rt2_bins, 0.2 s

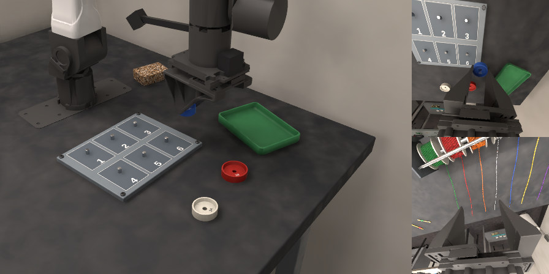R 398 -296 123, 9 1 -100, 3 100 1, 75. L 277 356 67, 0 0 -100, 1 100 0, 29. Camera 716 -86 434, -55 62 -57, 73 69 4

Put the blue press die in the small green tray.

0 128 128 128 128 128 128 0 145 155 131 128 128 128 174
